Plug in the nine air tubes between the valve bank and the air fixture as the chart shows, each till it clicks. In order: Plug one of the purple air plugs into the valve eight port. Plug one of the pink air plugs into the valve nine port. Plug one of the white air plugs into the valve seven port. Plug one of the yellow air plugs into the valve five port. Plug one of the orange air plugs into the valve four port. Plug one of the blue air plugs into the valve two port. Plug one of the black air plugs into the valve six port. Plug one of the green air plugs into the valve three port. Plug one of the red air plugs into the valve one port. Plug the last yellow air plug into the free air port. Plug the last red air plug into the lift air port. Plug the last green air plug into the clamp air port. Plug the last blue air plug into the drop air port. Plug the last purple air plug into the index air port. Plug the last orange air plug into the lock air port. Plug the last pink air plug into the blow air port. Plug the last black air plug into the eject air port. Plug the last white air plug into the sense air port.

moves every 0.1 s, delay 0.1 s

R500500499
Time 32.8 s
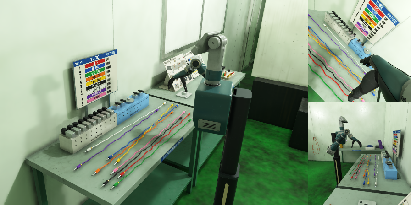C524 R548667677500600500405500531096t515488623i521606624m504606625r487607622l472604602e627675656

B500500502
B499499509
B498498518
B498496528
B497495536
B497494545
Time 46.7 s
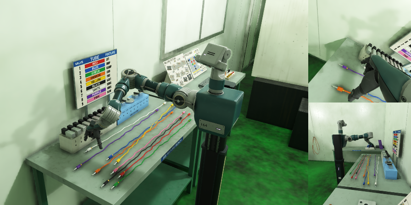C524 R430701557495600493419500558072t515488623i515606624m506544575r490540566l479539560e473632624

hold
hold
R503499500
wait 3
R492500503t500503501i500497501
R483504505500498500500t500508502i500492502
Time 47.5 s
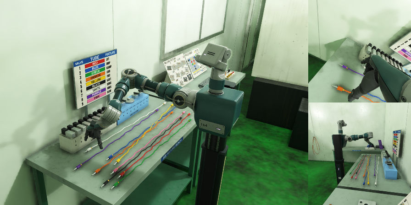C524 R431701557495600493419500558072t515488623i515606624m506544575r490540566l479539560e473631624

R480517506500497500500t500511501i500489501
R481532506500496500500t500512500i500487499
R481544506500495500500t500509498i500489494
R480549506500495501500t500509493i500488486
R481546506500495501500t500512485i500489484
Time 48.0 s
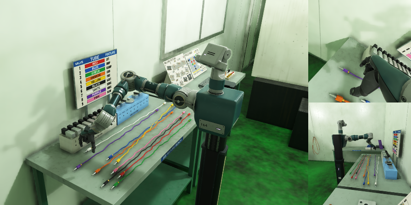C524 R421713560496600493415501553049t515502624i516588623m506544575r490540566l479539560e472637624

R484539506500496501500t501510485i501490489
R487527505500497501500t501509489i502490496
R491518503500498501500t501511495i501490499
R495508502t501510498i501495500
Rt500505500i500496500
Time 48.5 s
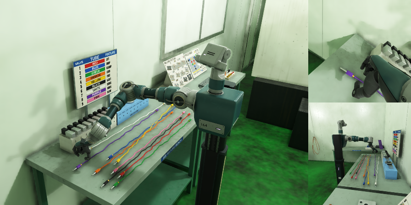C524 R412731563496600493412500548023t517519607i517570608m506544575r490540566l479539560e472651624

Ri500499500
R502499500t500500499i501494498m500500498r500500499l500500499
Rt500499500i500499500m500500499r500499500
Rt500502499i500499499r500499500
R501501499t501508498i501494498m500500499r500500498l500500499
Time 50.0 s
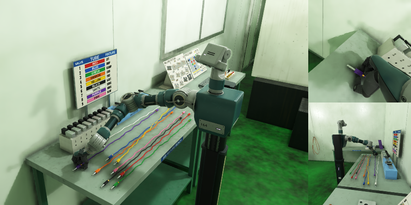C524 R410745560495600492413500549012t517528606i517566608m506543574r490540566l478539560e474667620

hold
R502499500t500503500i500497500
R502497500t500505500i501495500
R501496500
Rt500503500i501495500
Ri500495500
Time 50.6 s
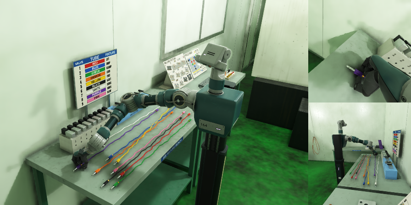C524 R410745560495600492413500548006t518532606i518562608m506543574r490540566l478539560e474667620

R502498501t500499500i499500500
R502495501t501505497i501493496m500500499r500500499l500500499
R502490501500501500500t501504498i501496497m500500497r500500497l501500498
R502483501500505500500i501495498l501500497
R503478502499511500500t500504498m500500498
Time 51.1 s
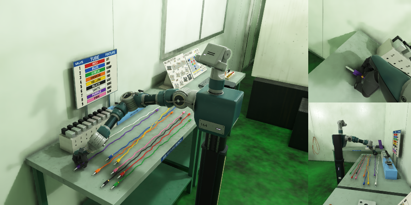C524 R410743560495600492413500549003t518533606i518559607m506543573r490540565l479539559e474665620

R505474504499518500500t500505498i501494498m500500498r500501499l500501499
R506472506499524500500t500506497r500501499l500501499
R509472510498527499500t500507497i501493497
R512474516498528499500t500508496i501492496m500500499r499500499l500500499e500501499
R520482531499526500500e500478512
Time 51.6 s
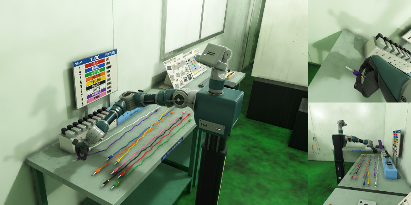C524 R412730562493599492434501575003t518533606i519558608m506543570r491541562l479540556e472664619

R527492545499524500500t501510495i502491495r500500499e498437520
R530496553499522500500e497407511
R531497554499521500500t501511495i502490495m500500499r500501499l500500499e501407496
R502499500500500500500t501511494i502489494r500501499
Rt501512494i502489494m500500498
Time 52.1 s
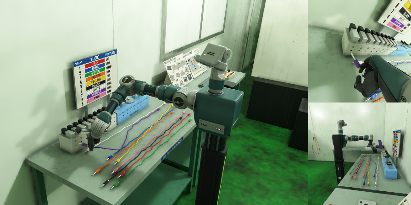C524 R421726578490599493463503593002t518534606i519557608m506543569r490541561l479540556e472642624

Ri502488494r500501498
Rt501513493i502488493l500501498
Rt501508496i501493497
Rt501509495i501492496m500501499
Rt501510495i501491496r500500499
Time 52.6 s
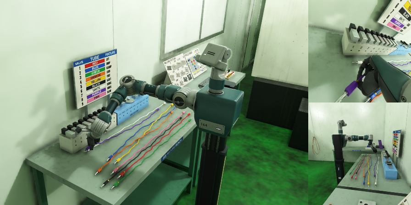C524 R421725578490599493463503593000t519540604i520551605m506543567r490542559l478541554e472642624

Rt501512494i502489495
R501499500t501513493i502489494m500500499
Rt502514492i503487492l501500499
Rt502515491i503486491
Rt502516490i503486490m500500499r500501499l500500499
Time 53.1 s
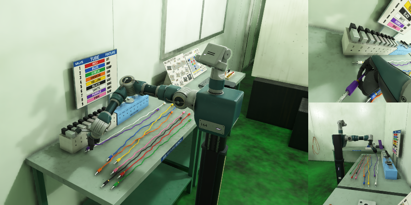C524 R421726578490599493463503593000t518540605i519550606m506544566r490542559l478541553e472643624

Rt502517489i503485489
R502500500500499500500t502518488i503484488
R501502500500494500500i504484488r499500499
R500504499501489500500t503519487i504483487m500500499
R500505498501486501500t503519487l500501499
R500506498501484501500t503520486i504482486
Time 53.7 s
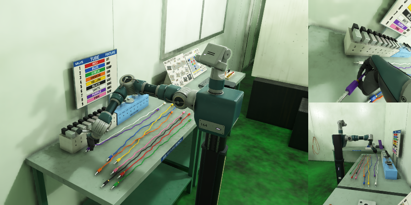C524 R421727578491599493456502590000t518541606i519550607m506544564r490542557l478541552e472641624

R500507498501483500500m500501499r500501499
R500507498501483500500t503521485i504481485
R500507498501483500500
R499507498501483500500r500500499
R499507498501483500500
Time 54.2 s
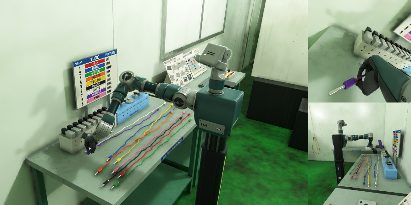C524 R420731577493599492431501573000t518541606i520550607m506545563r490543556l478542551e472635623

R500507498501483500500
R500507498501483500500
R500509498501484500500
R500513499501487501500
R500516499500491501500
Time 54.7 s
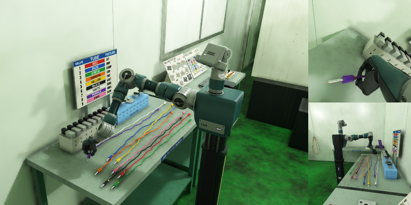C524 R420736575496600492412500548000t518541606i520550607m506545563r490543556l478542551e472631622

R501516500
R501512501500499500500
R501506500
R501501500
hold
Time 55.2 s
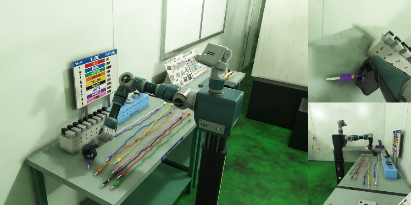C524 R419743575497600492409500541000t518541606i520550607m506545563r490543556l478542551e472637624

hold
hold
hold
Rt503518487i504484487r500500501
Rt501506496i501497495m500499504r500498503l500500501
Rt499490500i498514500m500498508r500499505l501499504
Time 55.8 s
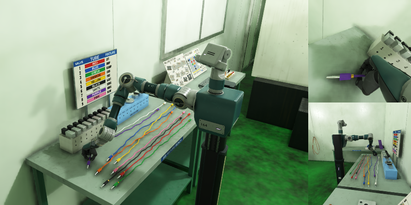C524 R419743575496600492409500541000t518541606i520550607m506545563r490543556l478542551e472638624

Rt499483501i497520501m500499509r500499505l501498505
Rt499481501m500500508r500499504
Rt500489501m500500503r500500502
Rt500497500m500500502r500500502l500500502
Rr500500502
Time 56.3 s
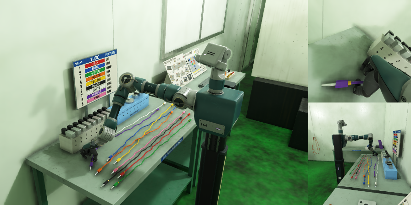C524 R419743575496600492409500541019t517523606i517570608m506544574r490541563l478540556e472638624

Rr500500502l500500502
Rr500500502
hold
Rr500499501
Rl501499501
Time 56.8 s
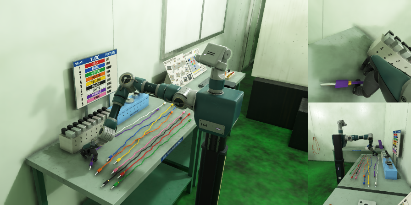C524 R419743575496600492409500541019t517523607i517570608m506544575r490541565l478540559e472638624

hold
hold
R503494500t499495500i499505500
R504490499t499494500i499506500
R503490499
R503493499
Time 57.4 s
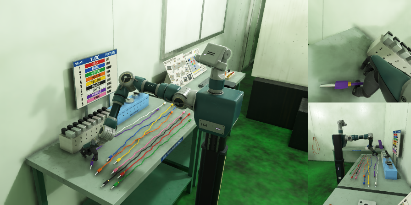C524 R420741575496600492409500541025t516519607i516574608m506544575r490540566l479539560e472635623

hold
hold
hold
hold
R503499500t500499500i500501499
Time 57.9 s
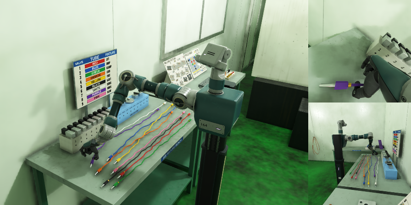C524 R420739574496600492409500541028t516517607i516576608m506544575r490540566l479539560e472634623

R504499499t499493507i499507507
R504499499t499489513i499512515
R504499498t499491513
R505499498
R505499498
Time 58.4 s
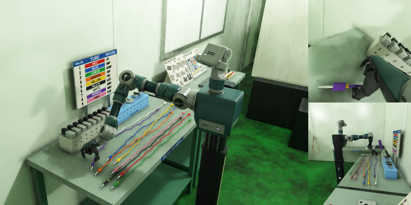C524 R421739574496600492409500541044t515507619i515588622m506544575r490540566l479539560e472634623

Rt500500501
Rt500499500
Rt500498500
hold
Rt500501498i500497496
R503497498500497500500t500506492i500492487
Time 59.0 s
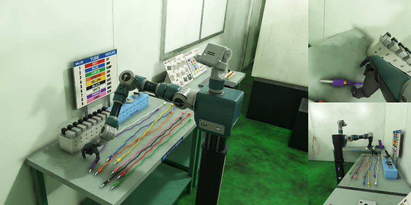C524 R422739573496600492409500541046t515505622i515588623m506544575r490540566l479539560e472634623

R506494494500493500500t501513485i501489485
R508492489500487500500t501512487i501490490
R510492487500484500500t501510493i502490497
R510492486500483500500t500506498i501490500
R510492487500484500500t501505500i501495500
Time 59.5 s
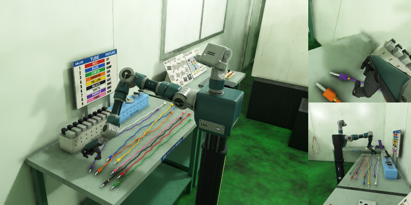C524 R425736568498600492403500523022t516521607i517572608m506544575r490540566l479539560e472629622

R508492490500487500500i500499500
R506494493500491500500t500503499i501495498m500500498r500500499l500500499
R504497496t500499500i500498500m500500499r500501500l500501500
Rt500503500r500501500l500501500
Rt501506498i501495498r500500499l500500499
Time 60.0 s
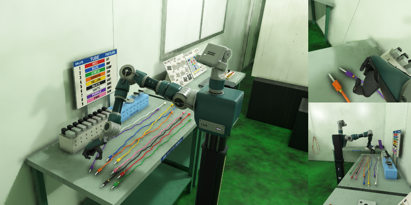C524 R428734564500600492400500506015t517525606i518566607m506544573r490540566l479539559e473625621

Rt500501500i500501500m500500501r500499500l500499500
R501500500500499500500t500501499i500498499
R501507495t500499501i499503501r500500501
R500515490500499500500
R500522490
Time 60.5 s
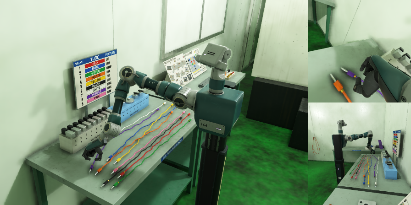C524 R428736563500600492400500505011t517528606i518565607m506543574r490540566l478539559e472627621

R501522494
R502518498
R502512499499499501500
R502506500
hold
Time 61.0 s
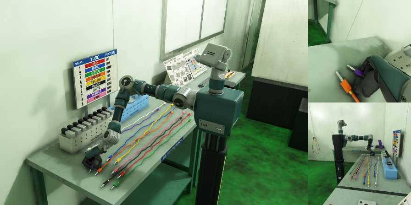C524 R427745560500600491400500504012t517528606i517566607m506544574r490540566l478539559e472642624

hold
R501498501t500502501i500498501
R501496501t500504501i500495501
R501496500t500504500i501495500
Rt500503500i501494500
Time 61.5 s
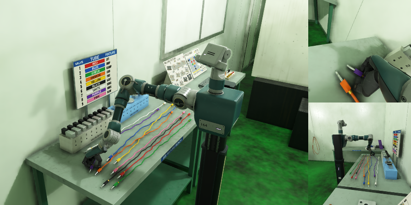C524 R427744560500600491400500504008t517531607i518563608m506544574r490540566l478539559e472641624

Rt500502500i501494500
R501498500i500495500
R501496500t501502498i501496497m500500499r500500499
R502492500m500500498r500500498l501501499
R502484500t501505498i501496498m500500498l501501498
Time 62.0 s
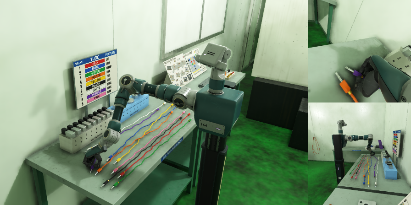C524 R427743560500600491400500504003t518532606i519558608m507544574r490540566l478539559e472640624

R502478500t500505498i501495498m500500498r500501498
R501477500t500505498m500500498r500501498l500500498
R501481500t500506497i501494497m500500498
R501489501t500507497i501493497m500500498r500500498
R502496501
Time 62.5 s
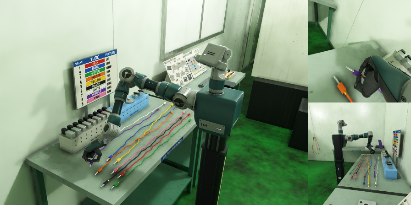C524 R427734560499600491400500504003t518533606i519558608m507544570r490541563l479539557e472629622

Rt500508496i501492496m500500499l500501499
R501499500t500510495i501491495m500500499r500500499
R501498501500501500500
R503494506500505500500t501511494i502490494m500500499
R506490513500509500500
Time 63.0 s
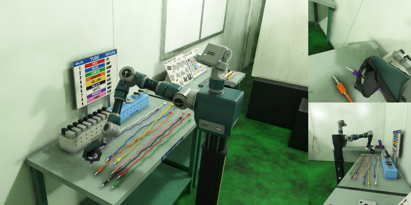C524 R427733560500600491400500505002t518533607i519558608m507544569r490541561l478540556e472628622

R509485521499515500500t501512494i502488494m500500499r500501499l500500499e504475494
R511482528499520500500
R513484534499525500500t501513493i500488493m500500499r500501498
R515489540499527500500t501514492i498487492l501500499
R516495544499528499500
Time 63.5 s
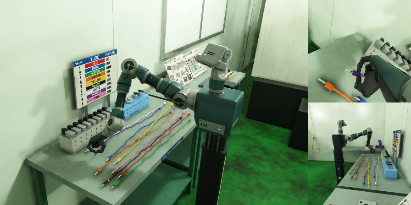C524 R432726574496599490408500538001t517533607i527556608m507544568r490542560l478540555e475615620

R517498546499529499500t503515491i496487491m500500499
R517499546499529500500
R517499545499528500500t504516491i503485490r500500499l500500499
R517499545499528499500
R517500545499528499500t503517490i504484490m500501499
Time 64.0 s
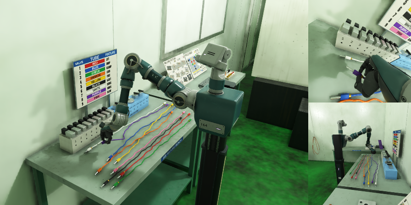C524 R441725597492599491439502579002t518534607i518557609m507544567r490542559l479540553e479607621

R517500545499529500500
R516500544499529500500t503518489i504483489m500501499r499501499l500501499e505491500
R516499545499528499500t502519488i504483488m500500499
R517499545498528499500
R516499544498528500500t502520487i504482487m500500499r500500499
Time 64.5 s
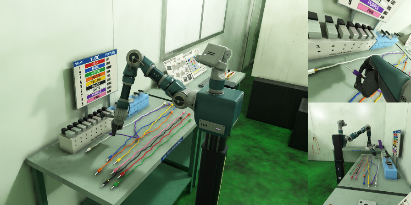C524 R449725621489599494486504599002t518534607i518557609m507545565r490543558l478541552e483601622

R516499544499528499500
R516499544499528499500t503521487i505481486m500500499
R515500543499527500500
R510505537499524500500t503522486i505480485m500500499r500501499l500500499
R504510529499520499500
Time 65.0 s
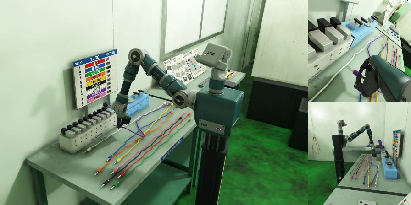C524 R458725644487599498536506593002t518534607i518557609m507545564r490542557l478541552e486599624

R498513517499513499500
R495512508500507500500
R497507502
R500502500
hold
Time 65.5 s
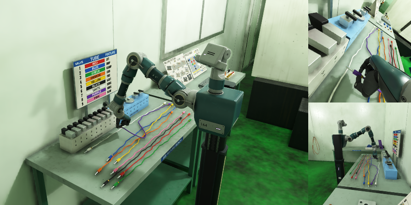C524 R456731650487599500551507586002t518534607i518557609m507545563r490543556l478541551e484605627

hold
hold
hold
hold
hold
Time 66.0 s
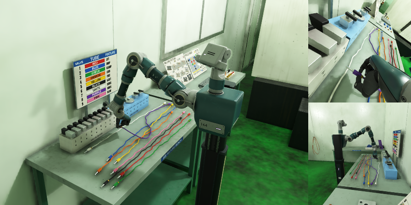C524 R456731650487599500551507586002t518534607i518557609m507545563r490543556l478541551e484605627

R495502503501498502500
R489505507502496503500
R486506509502495504500
R486506510503495504500
R488503508502497503500
R492500505
